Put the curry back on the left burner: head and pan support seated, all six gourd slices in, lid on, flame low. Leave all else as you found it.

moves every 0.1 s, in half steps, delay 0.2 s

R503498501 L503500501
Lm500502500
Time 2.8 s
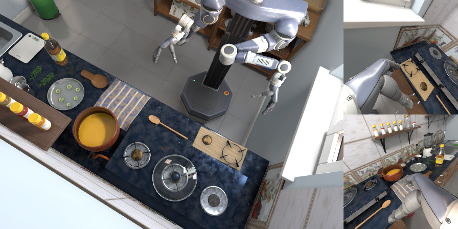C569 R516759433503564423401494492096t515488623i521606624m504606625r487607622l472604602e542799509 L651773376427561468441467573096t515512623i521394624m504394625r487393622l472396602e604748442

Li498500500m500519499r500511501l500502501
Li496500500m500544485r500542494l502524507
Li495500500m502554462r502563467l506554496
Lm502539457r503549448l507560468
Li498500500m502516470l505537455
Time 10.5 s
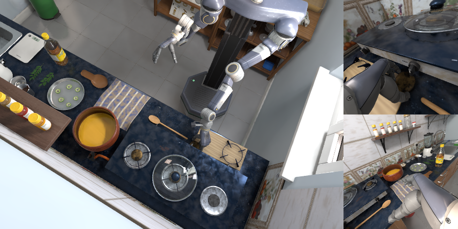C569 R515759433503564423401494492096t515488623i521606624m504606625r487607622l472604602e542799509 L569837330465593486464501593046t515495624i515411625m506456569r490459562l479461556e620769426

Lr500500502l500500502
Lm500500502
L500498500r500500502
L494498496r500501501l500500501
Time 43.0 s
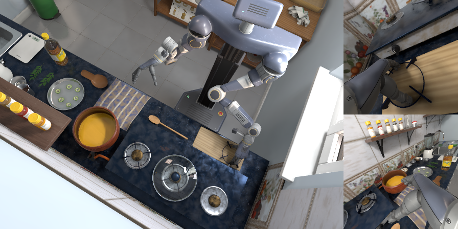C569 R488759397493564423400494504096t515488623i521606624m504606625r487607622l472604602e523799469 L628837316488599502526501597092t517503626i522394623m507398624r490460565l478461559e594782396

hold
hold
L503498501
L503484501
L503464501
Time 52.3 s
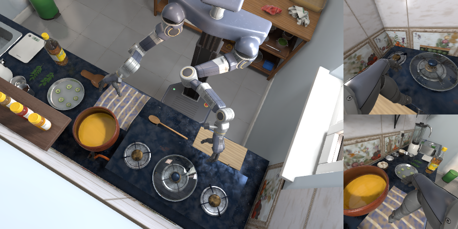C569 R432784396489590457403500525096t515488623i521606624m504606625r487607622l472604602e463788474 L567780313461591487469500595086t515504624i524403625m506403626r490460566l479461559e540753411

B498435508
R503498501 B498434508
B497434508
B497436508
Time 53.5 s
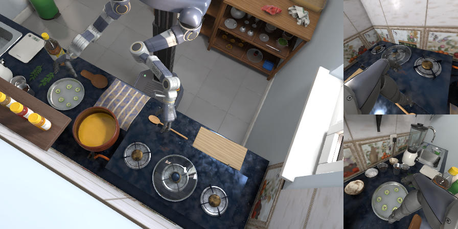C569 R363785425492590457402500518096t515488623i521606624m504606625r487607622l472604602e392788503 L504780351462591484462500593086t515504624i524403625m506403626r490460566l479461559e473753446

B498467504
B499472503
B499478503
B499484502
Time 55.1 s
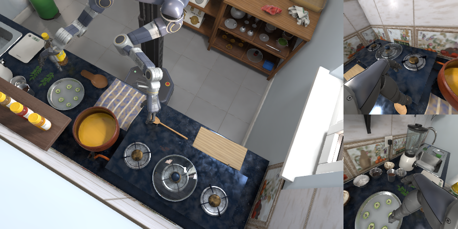C569 R347784431493590457401500516096t515488623i521606624m504606625r487607622l472604602e374788510 L489780360462591484461500592086t515504624i524403625m506403626r490460566l479461559e456753454

Ri496500500m500456485r500458494l502476507
Ri495500500m502446462r502437467l506446496
Rm502461457r503451448l507440468
Ri498500500m502484470l505463455
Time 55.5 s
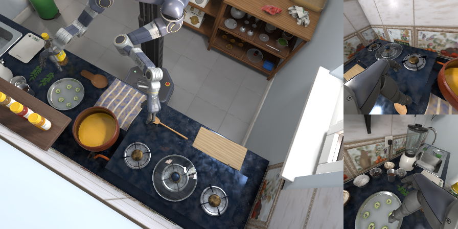C569 R347784431493590457401500516085t515488623i518605624m504571616r487575619l473588608e374788510 L489780360462591484461500592086t515504624i524403625m506403626r490460566l479461559e456753454

Rl501490466
Rm500499494
Rt500501500i500499500m500500496r500501495l500501494
R503514491t500509501i500491501m500500497
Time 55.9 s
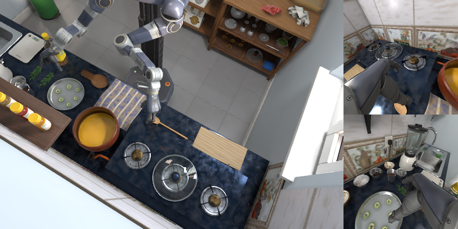C569 R347784431493590457401500516072t515488623i515605624m506544577r490539570l478538563e374788510 L489780360462591484461500592086t515504624i524403625m506403626r490460566l479461559e456753454

R503540472502498499500t500514501i500488501
R504568453504494499500t500514499i500485495
R503588438504492499500t500512493i500486489e516510484
R504598429504494499500t500513485i500487483e512504477
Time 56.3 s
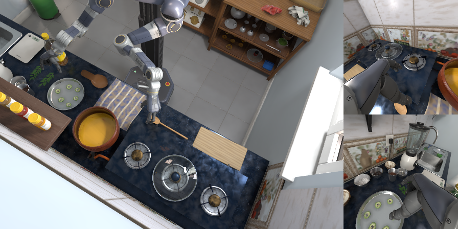C569 R347793425495591458401501514051t515501624i515591624m506544574r490540566l479539560e377789509 L489780360462591484461500592086t515504624i524403625m506403626r490460566l479461559e456753454

R504602427504494499500t501510485i500496493
R505604431504492499500t500504491i500497494
R505606437504494499500t499502498i500498499
R504596453502496499500t500507500i501492498m500500498r500500498l500501498e511496469
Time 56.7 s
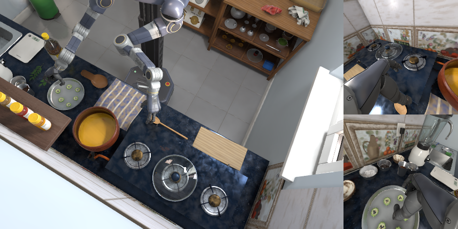C569 R348816409498592461400502509031t516515608i515579610m506544574r490540566l479539560e380790503 L489780360463591484461500592086t515504624i524403625m506403626r490460566l479461559e456753454

R502582474t500504499i500498499m500500499r500500499l500501499e509500482
R501554491t501509496i501493496m500500497r500500498l500501498
Rt500497499i500504499m500500501r500500501l500500501
R503500501t500495500
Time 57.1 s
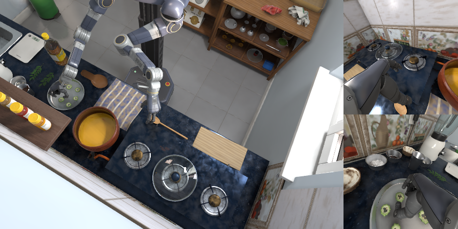C569 R348833402499593463400502507024t516520608i516574608m506544573r490540565l478539558e382791499 L489780360462591484461500592086t515504624i524403625m506403626r490460566l479461559e456753454

hold
hold
R495508504
R486522509
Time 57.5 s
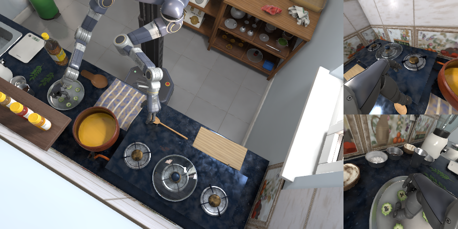C569 R348834402499593462400502507029t516516607i516578607m506544574r490540566l478539559e383791499 L489780360462591484461500592086t515504624i524403625m506403626r490460566l479461559e456753454

R485532511
R490534509
R496526506
R501510502
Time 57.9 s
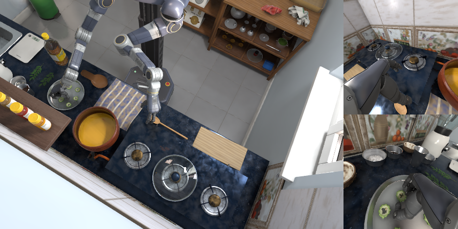C569 R346840403499593462400502507029t516516607i516578607m506544574r490540566l478539559e383792500 L489780360462591484461500592086t515504624i524403625m506403626r490460566l479461559e456753454

hold
hold
hold
R501500502
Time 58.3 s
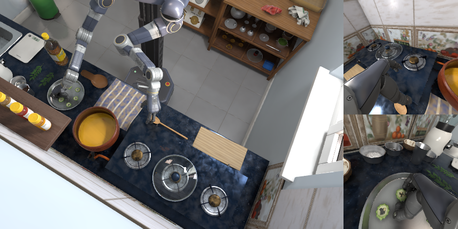C569 R345843404499593462400502507029t516516607i516578607m506544574r490540566l478539559e384792500 L489780360462591484461500592086t515504624i524403625m506403626r490460566l479461559e456753454

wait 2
R503500501
hold
Rt501508499i501492500
Rt501512499i501488500
Rt501511500i501489501
Rt500499500i500501500r500500499
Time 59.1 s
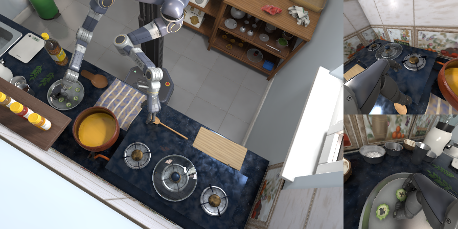C569 R345843404499593462400502507020t517523607i517571608m506544574r490540566l478539559e384792500 L489780360462591484461500592086t515504624i524403625m506403626r490460566l479461559e456753454

Rt500501498i500500498m500500497r500500497l501500497
hold
Rt500504499i500496499m500500497r500500497
Rm500500497r500500497l500500498
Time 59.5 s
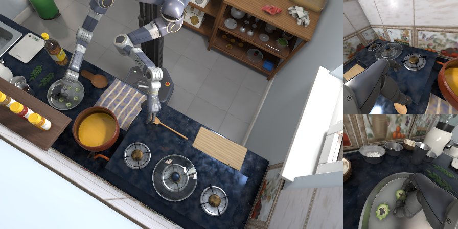C569 R345843404499593462400502507020t517523606i517571607m506544572r490540563l479539557e384792500 L489780360462591484461500592086t515504624i524403625m506403626r490460566l479461559e456753454

Rm500500497r500500497l500500498
Rm500500497r500500497l500501498
Rt500504499m500500497l500501498
Ri500496499m500500497r500501498l500501498
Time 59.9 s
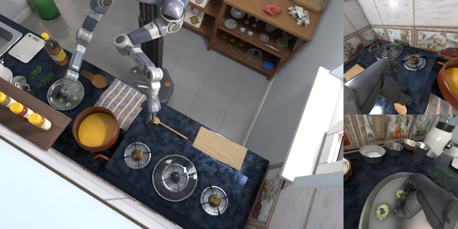C569 R345843404499593462400502507018t517524606i517570607m506544568r490540560l479540554e384792500 L489780360462591484461500592086t515504624i524403625m506403626r490460566l479461559e456753454

hold
hold
R503488501m500501499r499501499
R503466501
R513440494500496500500e485488494
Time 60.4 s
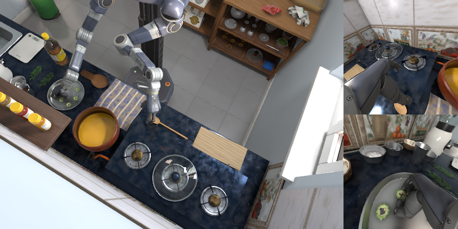C569 R345842404499593462400502507018t517524606i517570607m506544565r490541558l478541553e384792500 L489780360462591484461500592086t515504624i524403625m506403626r490460566l479461559e456753454

R529418480500490500500e481480487
R549408463500482500500e483476474
R565406447500474500500e486470463
R575408440500470500500e487466454
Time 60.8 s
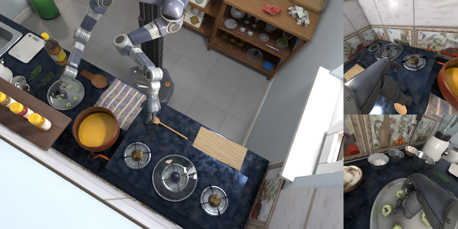C569 R353824398503592462400502497018t517524606i517569607m506545564r490542558l478541553e381789497 L489780360462591484461500592086t515504624i524403625m506403626r490460566l479461559e456753454

R579406439501468502500e489460447
R582412435501468502500e495456441
R587422430498468501500e504454436
R591444424498468501500e514454432
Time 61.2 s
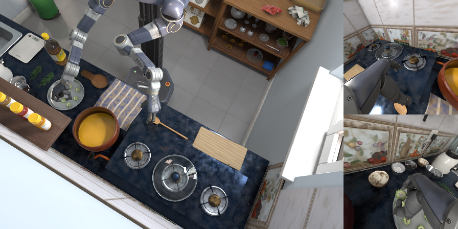C569 R368806385510593464403501476018t517524606i517569607m506545564r490542558l478541553e379780486 L489780360463591484461500592086t515504624i524403625m506403626r490460566l479461559e456753454

R595466419500468500500e526456431
R600482413500468500500e540458430
R601492410498468501500e551460431
R598508413498468501500e559462435
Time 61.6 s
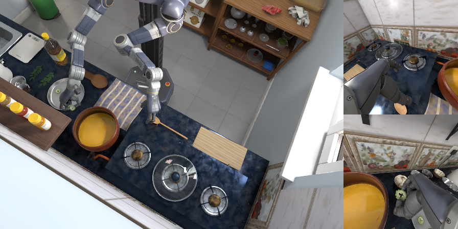C569 R389798367518593467412501453018t517524606i517569607m506545564r490542558l478541553e384771471 L489780360463591484461500592086t515504624i524403625m506403626r490460566l479461559e456753454

R593528417498468501500e567468440
R573558434498476501500e567482455
R543592463e557502475
R517602486498498501500
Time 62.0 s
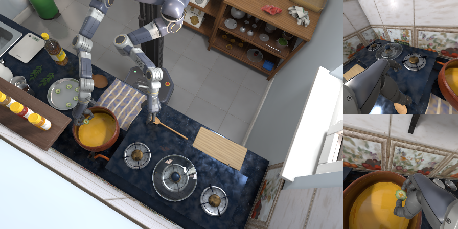C569 R409804350524593472424500434018t517524606i517569607m506545564r490542558l478541553e398764459 L489780360462591484461500592086t515504624i524403625m506403626r490460566l479461559e456753454

R502590499
R497560503
R497526505
hold
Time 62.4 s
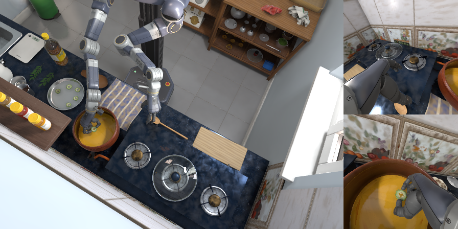C569 R411823347525593472425500434018t517524606i517569607m506545564r490542558l478541553e405767457 L489780360462591484461500592086t515504624i524403625m506403626r490460566l479461559e456753454

hold
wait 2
R499498504
R497498505
hold
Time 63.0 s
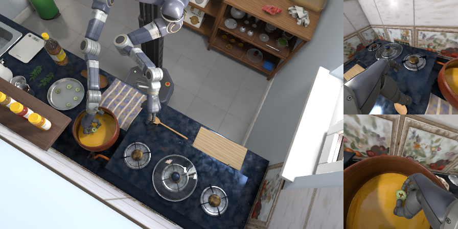C569 R411824347525593472425500434018t517524606i517569607m506545564r490542558l478541553e405767458 L489780360462591484461500592086t515504624i524403625m506403626r490460566l479461559e456753454

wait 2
R501496504t500502500i500498500
Rt501500500i500499500
R499494504t500498500i500502500
R501488504t500497500i500503500
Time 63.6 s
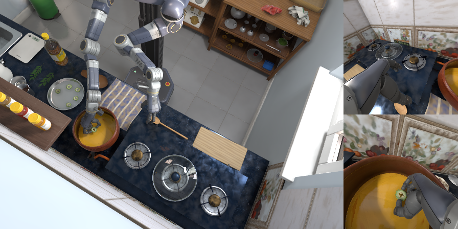C569 R411823347525593472425500434018t517524606i517569607m506545564r490542558l478541553e405767458 L489780360462591484461500592086t515504624i524403625m506403626r490460566l479461559e456753454

R501464504500504500500t499496500i500505500
R500432506500508500500t498494501i499507500m500499504r500500502l500500502
R490402516500514500500t499495501m500500506r500500504
R473390532499518498500m500500506r500499503l501497503
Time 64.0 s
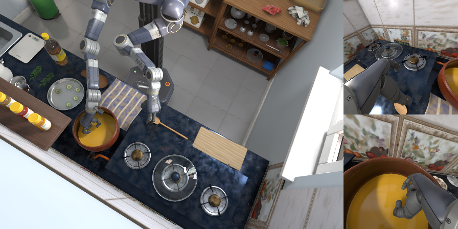C569 R411816348524593471423500436025t516519607i517575607m506544565r490542558l478541553e403766458 L489780360462591484461500592086t515504624i524403625m506403626r490460566l479461559e456753454

R446418562501520497500m500499505r500500502l501498503e438500529
R419456587502520499500m500499504r500500502l501499503
R406484600502518499500r500500502
R402498601502518499500r500500502l500500502
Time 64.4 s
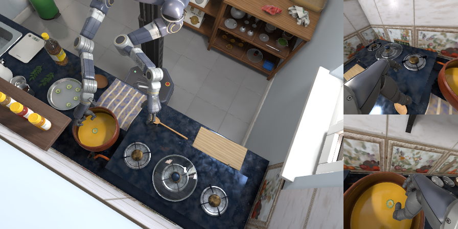C569 R402799357520592468416500446029t516516607i516578607m506544572r490541562l479539556e390767465 L489780360462591484461500592086t515504624i524403625m506403626r490460566l479461559e456753454

R404516600502518499500r500500502e451544581
R411536596502518499500r500500502l500500502e462544584
R420564583502518499500e482550580
R430588569502518499500r500499501e500552571
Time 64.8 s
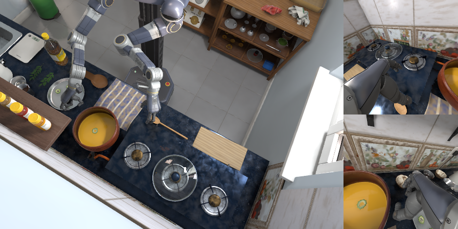C569 R378801380516592465408501460029t516516607i516578607m506543574r490541565l478539559e379778483 L489780360462591484461500592086t515504624i524403625m506403626r490460566l479461559e456753454

R441606557500516500500r500499501e512548563
R452612547500512500500e519542553
R471602533500508500500e519532534
R487580517
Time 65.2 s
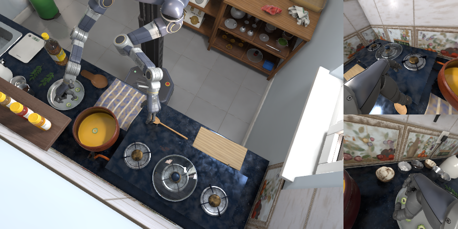C569 R365820392513592464405501470029t516516607i516578607m506543574r490540566l478539560e380789498 L489780360462591484461500592086t515504624i524403625m506403626r490460566l479461559e456753454

R496544508
R501514504
hold
hold
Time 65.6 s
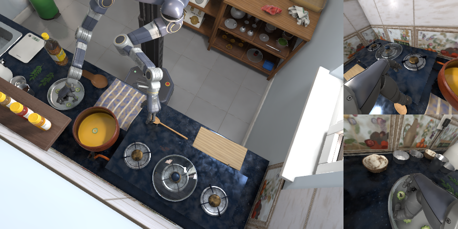C569 R362835395512592464404502473029t516516607i516578607m506543574r490540566l478539560e383792501 L489780360462591484461500592086t515504624i524403625m506403626r490460566l479461559e456753454

hold
hold
R502496499
R503496497
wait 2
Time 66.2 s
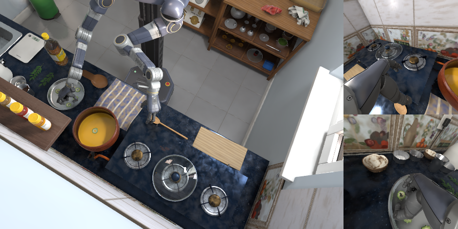C569 R362834395512592464404501473029t516516607i516578607m506543574r490540566l478539560e383792500 L489780360462591484461500592086t515504624i524403625m506403626r490460566l479461559e456753454

hold
R490514503
R480532504502500499500
R483538506
R490534503
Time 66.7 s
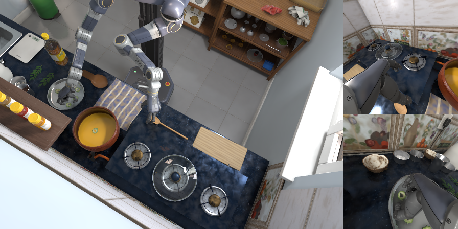C569 R360838395512593465404502473029t516516607i516578607m506543574r490540566l478539560e383792500 L489780360462591484461500592086t515504624i524403625m506403626r490460566l479461559e456753454

R497520503
R501504502
hold
Rt500499500
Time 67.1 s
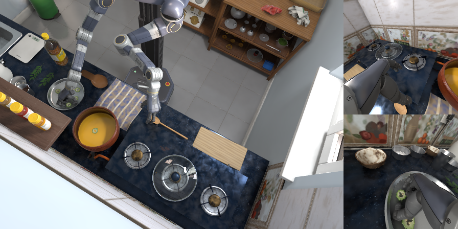C569 R359843395512593465404502473029t516516607i516578607m506543574r490540566l478539560e384792500 L489780360462591484461500592086t515504624i524403625m506403626r490460566l479461559e456753454

Rt500505499i500496500
Rt501513499i501488500
hold
Rt501508500i501490501
Rt500498500i500499500
